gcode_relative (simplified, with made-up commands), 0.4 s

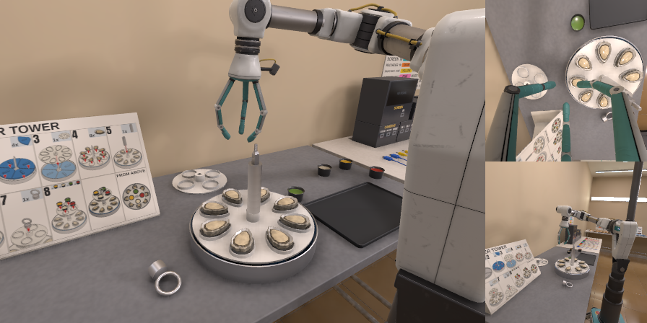R 502 -116 1047, 9 1 -100, -62 79 -5, 52, tips 0 -32 200, 28 16 200, -28 17 199. Base. Camera 14 366 1253, 65 -66 -38, -71 -71 1

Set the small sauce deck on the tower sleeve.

G91 G1 X92.6 Y-12.4 Z-46.2 A-0.4 B2.0 C3.7 S52.2
